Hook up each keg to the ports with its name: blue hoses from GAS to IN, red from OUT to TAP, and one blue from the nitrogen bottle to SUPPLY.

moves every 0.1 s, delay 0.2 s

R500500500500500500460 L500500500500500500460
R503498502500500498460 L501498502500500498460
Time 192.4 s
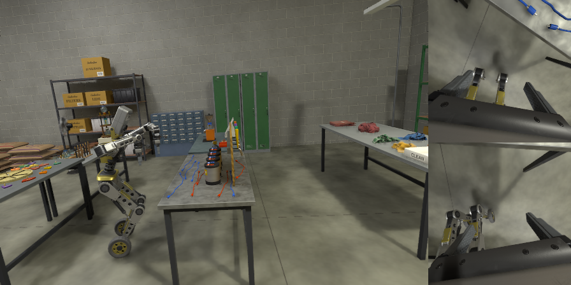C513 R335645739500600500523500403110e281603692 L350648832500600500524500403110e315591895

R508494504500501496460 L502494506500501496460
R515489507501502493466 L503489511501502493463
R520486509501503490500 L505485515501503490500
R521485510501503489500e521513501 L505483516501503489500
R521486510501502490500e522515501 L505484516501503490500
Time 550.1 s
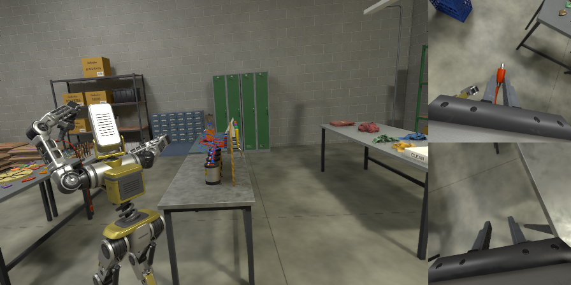C513 R341659688508586550599500484036e399591690 L262565609451587491481500598015e281541547

B505500496
B505500496
B505500496
B505500496
B505500496
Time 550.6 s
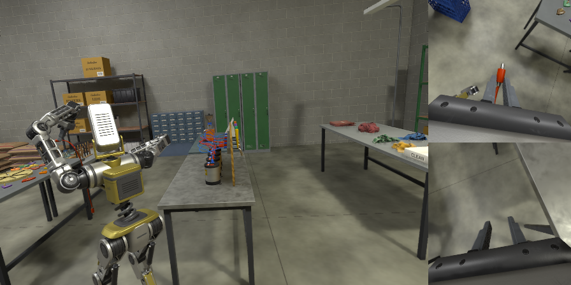C513 R341659690509586549598500482036e399591691 L261565612451587491483500598015e279541549

B505500496
B505500496
B506500496
B506500496
B505500495
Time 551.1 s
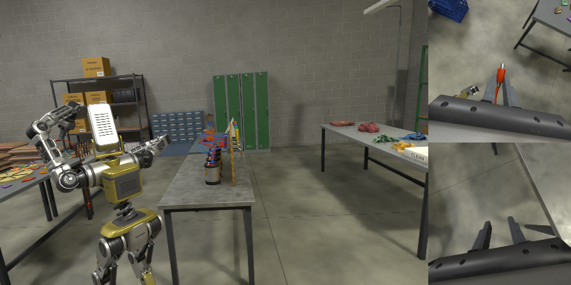C513 R340659693510586549598500481036e399591692 L259565616451587492484500599015e276541553

B505500495
B505500496
B505500496
B505500496
B505500496
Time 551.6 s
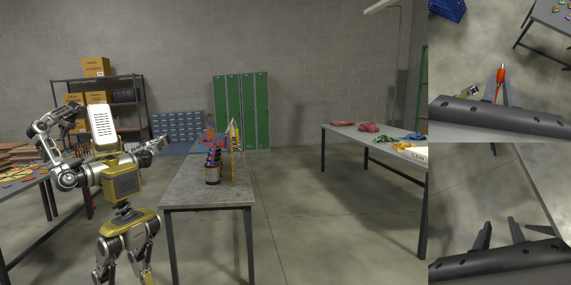C513 R340659695510586549598500479036e399591693 L258565619450587493486500599015e273541556

B505500496
B504500497
B504500497
B504500497
B504500497
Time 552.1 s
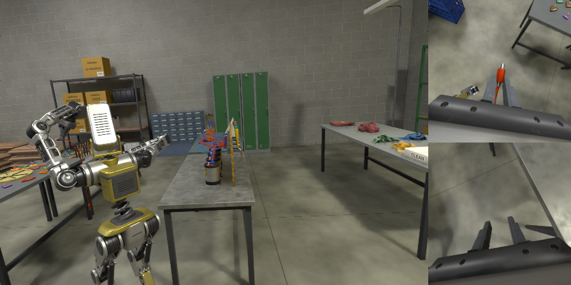C513 R340659696511586549598500478036e399591694 L257565622450587494487500599015e272541559

B504500497
B503500497
B503500497
B503500498
B502500498
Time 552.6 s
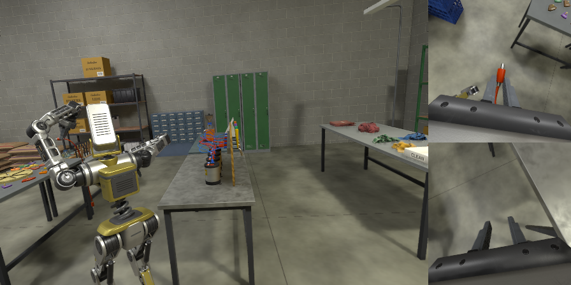C513 R340659698512586549597500477036e399591695 L256565625450587494488500599015e270541561

B502500499
B502500499
hold
B500500499
hold
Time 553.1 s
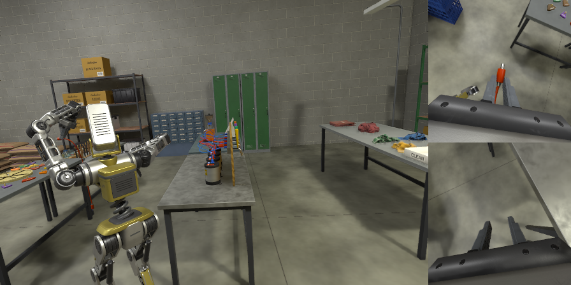C513 R340659699512586549597500476036e398591696 L255565626450587494489500599015e269541562

B502500498
B512500491
B527499479
B539499468
R500502502 B543499465
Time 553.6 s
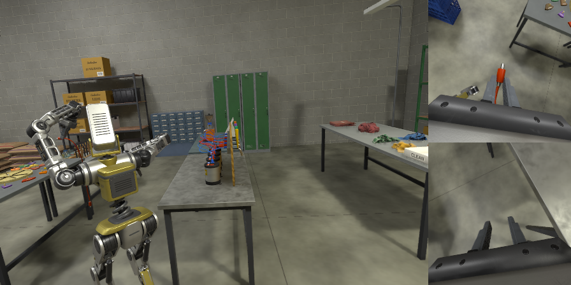C513 R340658701513586549597500474036e399591696 L254565630450586496491500600015e267541565

B538499470
B523499482
R500499499
B499500500
B500500499
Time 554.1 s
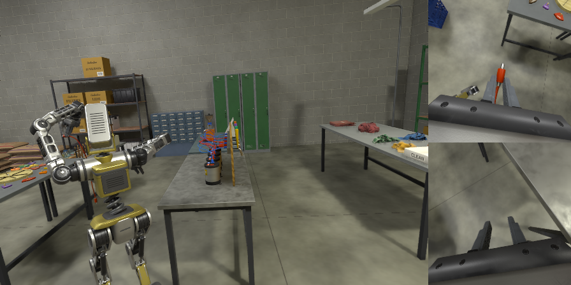C513 R340659715518587547594500465036e398591705 L247565653450587500501500600015e253541588

B502500498
B504500497
B505500496
B506500495
B507500495
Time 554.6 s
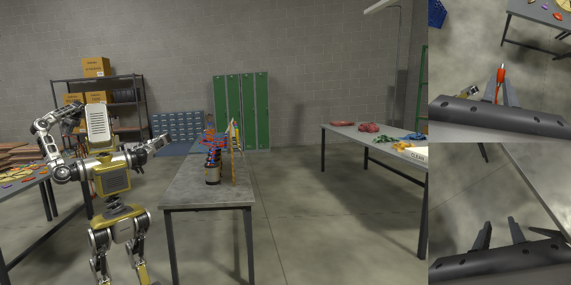C513 R341659716518586547593500464036e398591705 L247565654450587501502500600015e252541590

B508500494
B509500493
B509500493
B509500493
B509500492
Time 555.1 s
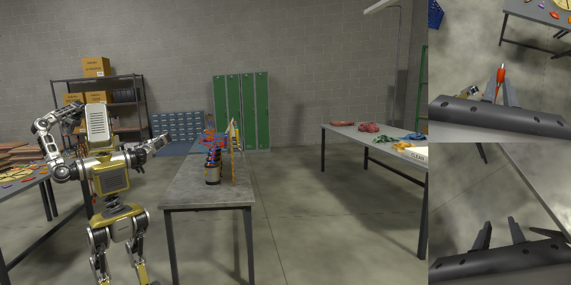C513 R341659719519586546592500462036e398591707 L246565660450587502504500600015e250541595

B510500492
B510500492
B511500491
B511500491
B510500492
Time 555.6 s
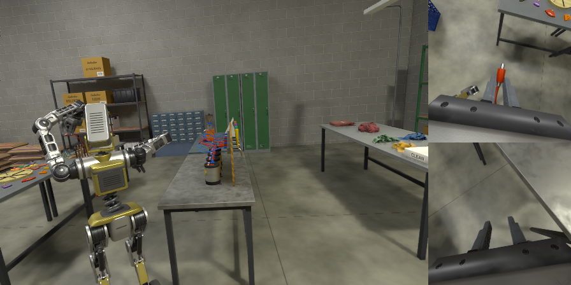C513 R341659723521586546591500459036e398591709 L245565667450587504507500600015e246541602

B510500492
B510500492
B510500492
B509500492
B509500493
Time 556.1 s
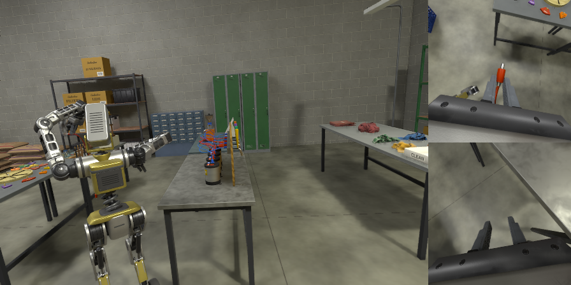C513 R342659727522586545590500456036e398591712 L244565674450587505511500599015e243541609

B508500494
B507500494
B506500494
B506500495
B505500496
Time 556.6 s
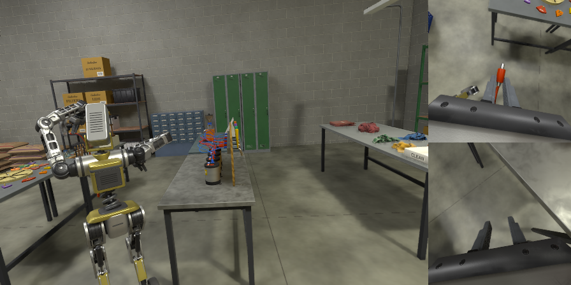C513 R343659730523586545589500454036e399591713 L243565680450587507513500599015e241541615

B504500497
B503500498
B502500498
hold
hold
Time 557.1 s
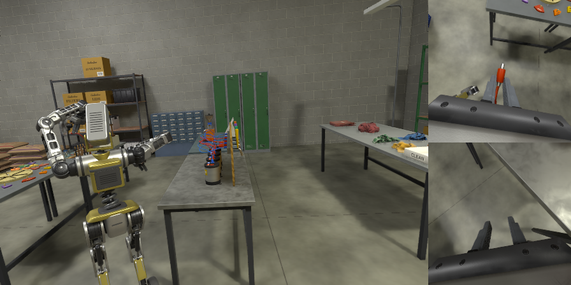C513 R343659732524586544588500453036e399591714 L243565682450587507514500599015e240541617

B501500500
hold
B501500499
B501500499
B502500499
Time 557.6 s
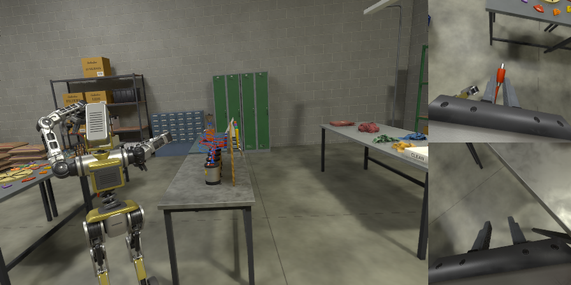C513 R343659732524586544588500452036e399591714 L243565683450587507514500599015e240541618

B503500498
B503500498
B503500498
B503500497
B503500497
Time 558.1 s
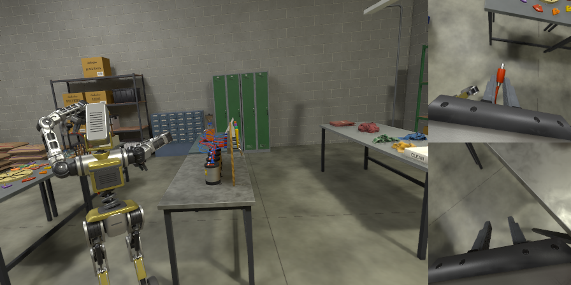C513 R343659733524586544588500452036e399591715 L242565685451587507515500599015e239541620

B503499497
B504499497
B504500497
B504501497
B505500496
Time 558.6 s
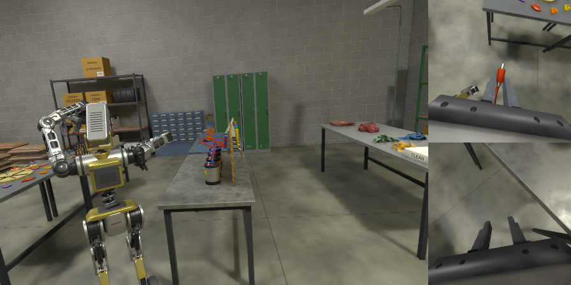C513 R344659735525586544587500451036e399591716 L243565688451587508516500599015e238541623

B505500496
B505500496
B505500496
B505500496
B505500496
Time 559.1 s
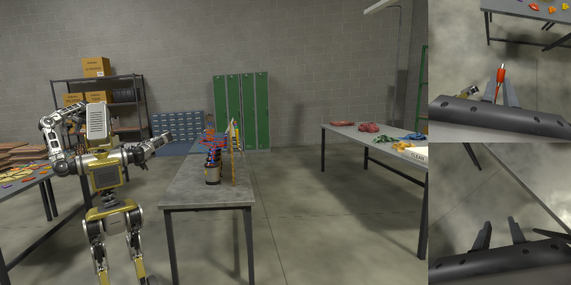C513 R344659736525586543586500450036e399591717 L242565691451587509518500598015e237541625

B505500495
B505500495
B506500496
B506500496
B505500496
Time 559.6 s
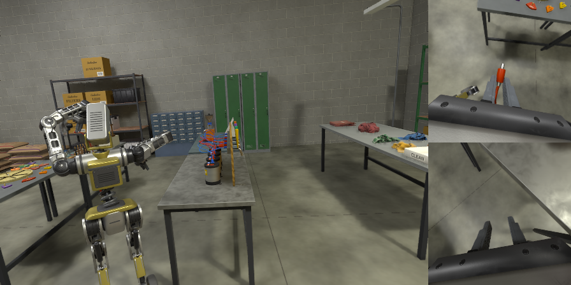C513 R345659738526586543586500448036e400591718 L242565694451587510519500598015e236541629

B505500496
B505500496
B505500496
B505500496
B505500496
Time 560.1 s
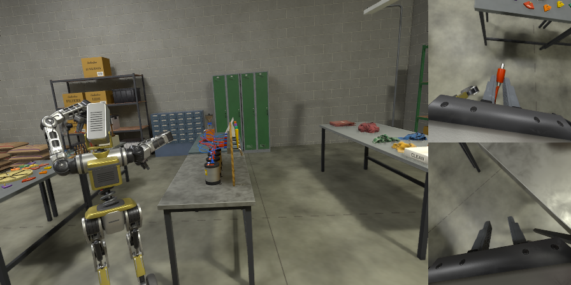C513 R345659741527586543585500447036e400591719 L242565698451587510521500598015e235541633

B505500496
B504500496
B504500497
B504500497
B504500497
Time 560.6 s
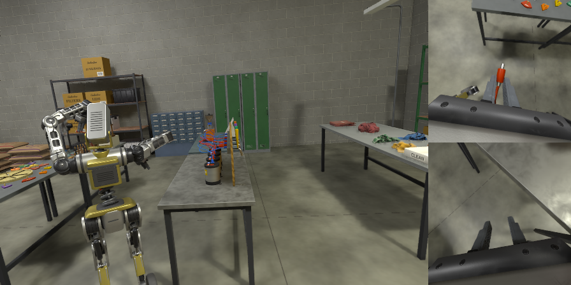C513 R346659743527586542584500445036e400591720 L242565702451587511522500597015e233541637

B503500497
B503500498
B503500498
B502500498
B502500498
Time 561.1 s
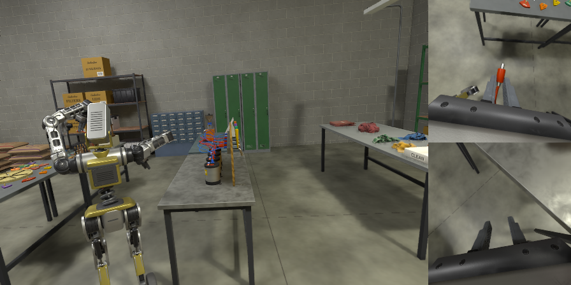C513 R346659744528586542583500445036e400591721 L242565704451587512523500597015e233541639

hold
B502500499
hold
B501500499
hold
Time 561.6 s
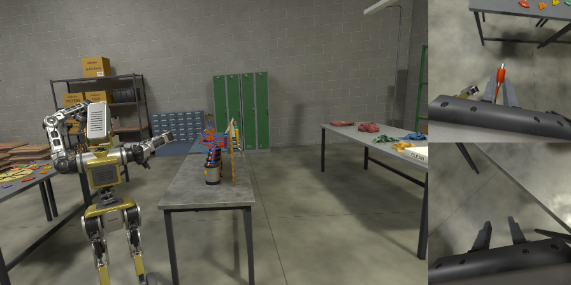C513 R346659745528586542583500444036e400591722 L242565705451587512524500597015e232541641

B505500495
B518500485
B534499473
R500502502 B543498466
L500501503 B542499466
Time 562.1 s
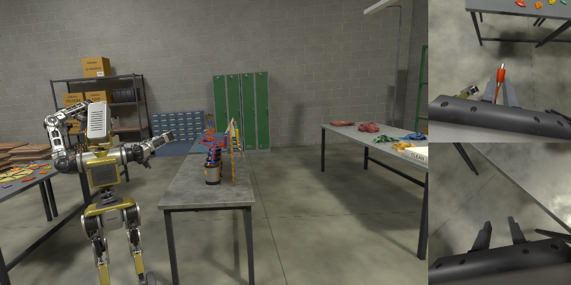C513 R348658750530586541580500441036e401591724 L242565715452586515528500596015e230541651

B532499474
B516500487
R500499499 L500499497
B499500500
B500500499
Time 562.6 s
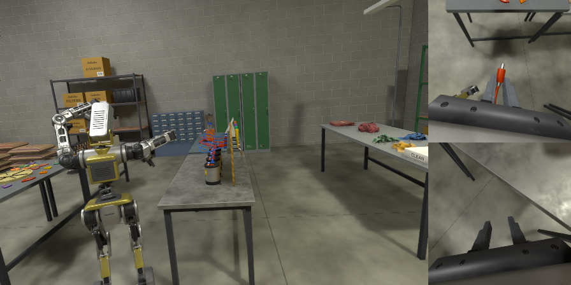C513 R352659760533587538575500434036e403591730 L244565735453587517535500593015e227541671

B503500498
B505500497
L500500500 B506500496
B506500495
B507500494
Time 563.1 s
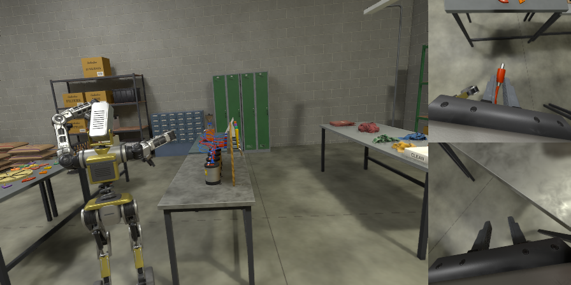C513 R353659761533586538575500434036e403591730 L244565735453587518536500593015e226541672

B508500493
B509500493
B509500493
B509500493
B509500492
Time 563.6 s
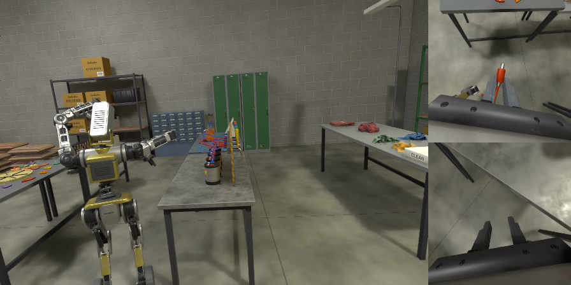C513 R354659764534586537573500432036e404591732 L245565741454587519538500592015e226541678

B510500492
B511500492
B511499491
B510499491
B510500492
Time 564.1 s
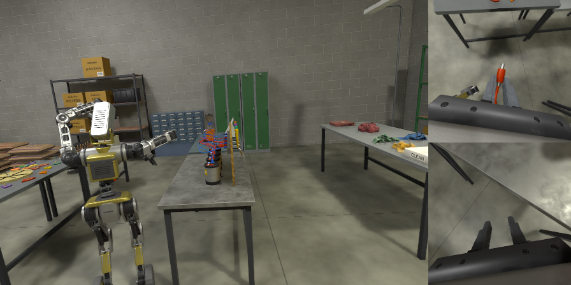C513 R356659768535586536571500430036e405591735 L246565749455587521542500591015e225541687

B510500492
R499500500 B510500492
B510500492
B509500493
B508500493
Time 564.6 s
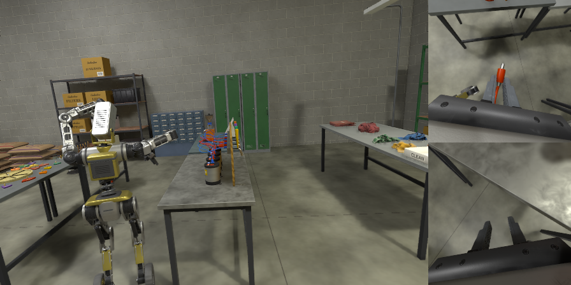C513 R358659771536586535569500427036e406591737 L248565756455587522545500590015e224541695

B508500494
B507500494
B506500495
B506500495
B505500496
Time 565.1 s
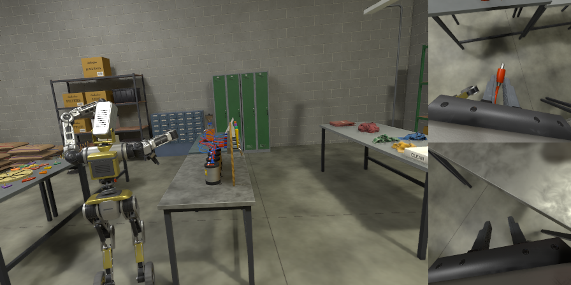C513 R360659774537586534567500426036e406591738 L249565761456587523547500588015e224541701

B504500497
hold
B501500499
hold
hold
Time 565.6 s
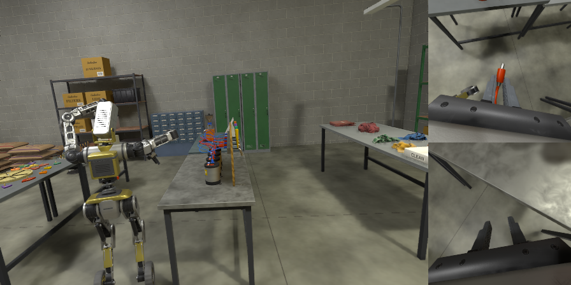C513 R360659775538586533566500425036e407591739 L249565763456587524547500588015e224541703

hold
B501500499
B502500499
B502500498
B502500498
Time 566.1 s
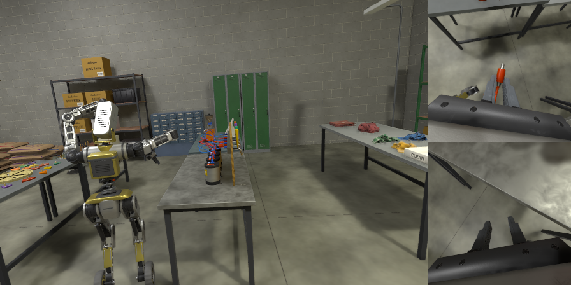C513 R361659775538586533566500425036e407591739 L250565763456587524548500588015e224541704

B502500498
B503500498
B503500498
B503500498
B503500497
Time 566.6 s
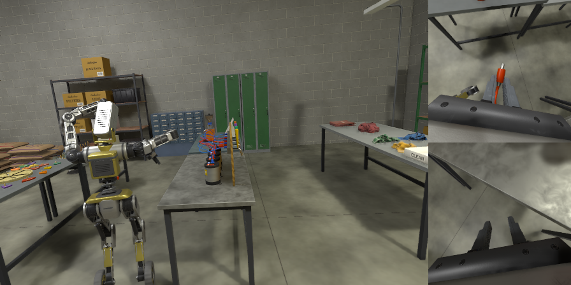C513 R361659776538586533566500424036e407591740 L250565766456587524548500588015e224541706

B504500497
B504500497
B504500497
B505500496
B505500496
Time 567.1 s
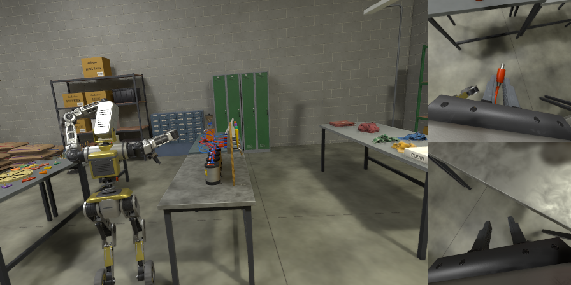C513 R362659777538586532565500424036e408591740 L251565768456587525549500587015e224541709

B505500496
B505500496
B505500496
B505500496
B505500496
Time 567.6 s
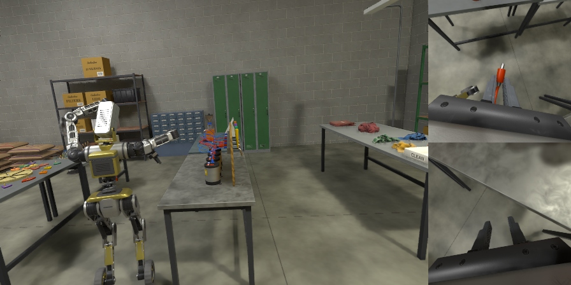C513 R363659779539586532564500423036e408591741 L252565771457587525551500586015e224541712

B505500495
B505500495
B506500496
B506500496
B505500496
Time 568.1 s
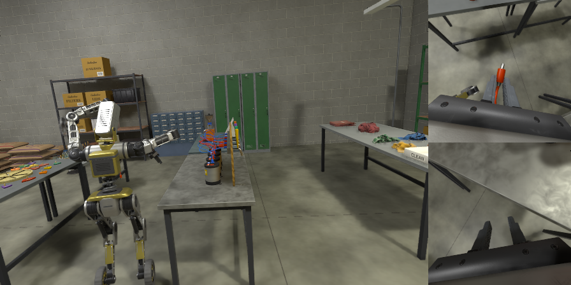C513 R364659781539586531562500422036e409591743 L253565775457587526552500585015e225541717

B505500496
B505500496
B505500496
B505500496
B505500496
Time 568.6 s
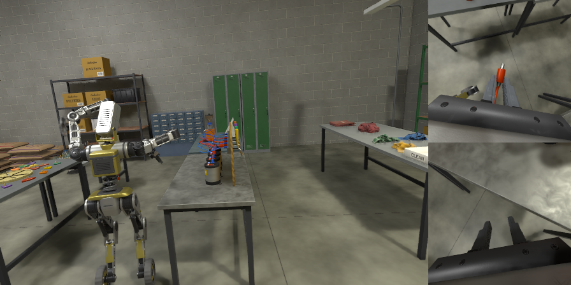C513 R365659783540586531561500421036e409591743 L254565778458587527553500585015e225541720

B504500496
B504500496
B504500497
B504500497
B504500497
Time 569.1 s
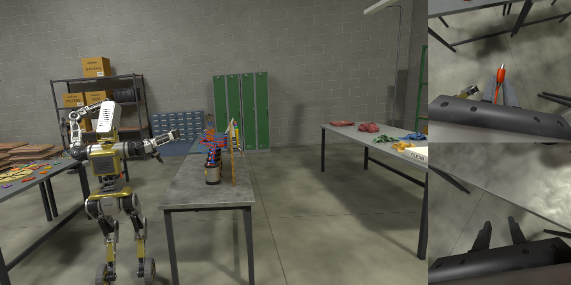C513 R367659784540586530560500420036e410591744 L255565781458587527555500584015e225541724

B503500497
B503500498
B503500498
hold
B502500498
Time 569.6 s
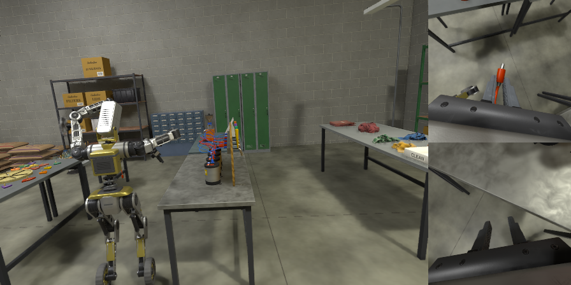C513 R368659785541586530559500419036e410591745 L256565784458587528556500583015e225541727

hold
B501500499
hold
B501500499
B502500499
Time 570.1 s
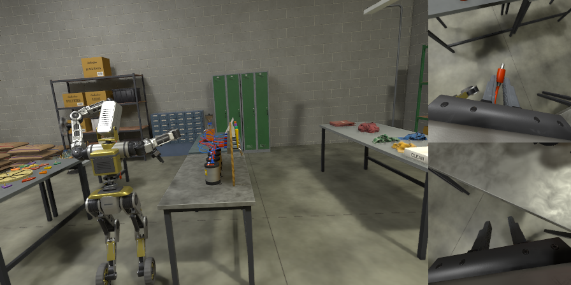C513 R368659786541586529559500419036e410591745 L256565785459587528556500583015e225541728

B508500494
B520500484
B535499472
R501501502 B547498463
R501501501 L501501503 B554498456
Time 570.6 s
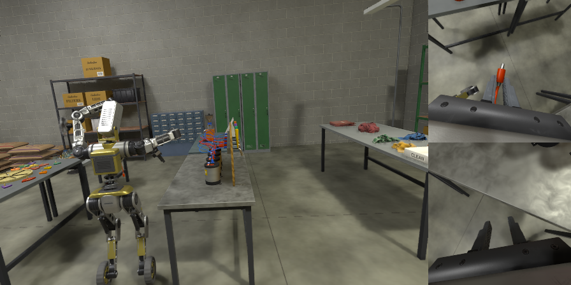C513 R372659790542586528555500416036e413591748 L260565794460586530560500580015e227541739

B558498453
L501500500 B558497453
B553497457
B545498463
B533499472
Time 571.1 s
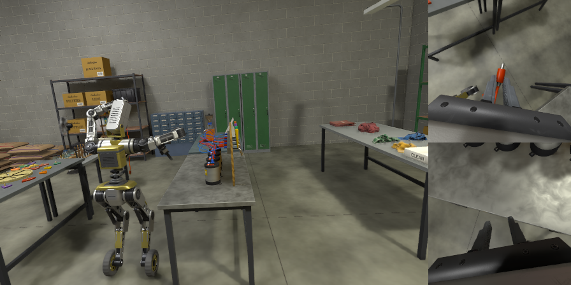C513 R387659805546586520541500409036e419591756 L278565828465587536572500570015e234541774

B520500484
R499499499 L498499497
hold
L499499498
hold
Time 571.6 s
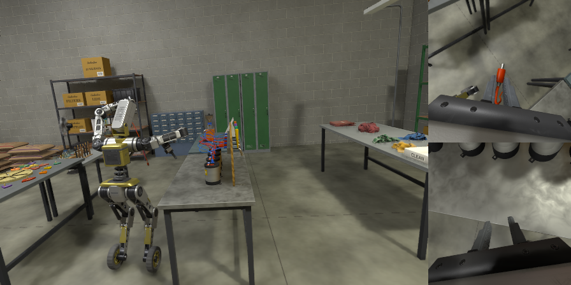C513 R394659811547586517534500406036e424591761 L287565841468587538576500564015e241541795

hold
hold
R500500500
hold
hold
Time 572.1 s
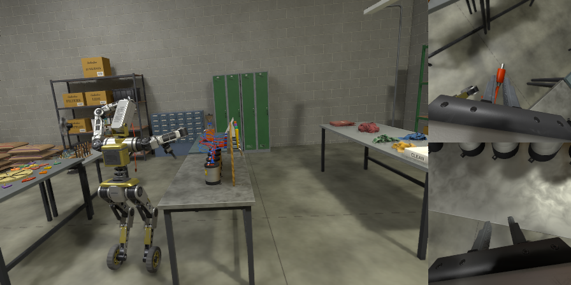C513 R394659811547586517534500406036e424591761 L287565841468587538576500564015e241541794

hold
hold
hold
B500500497
B501500492
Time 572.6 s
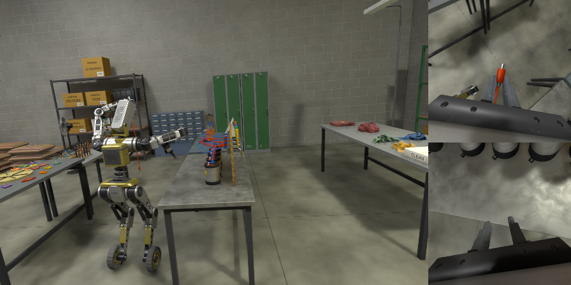C513 R394659811547586517534500406036e424591761 L287565841468587538576500564015e241541794

B503500486
B504500480
B505500474
B506500469
R501500499 L501500500 B507500464
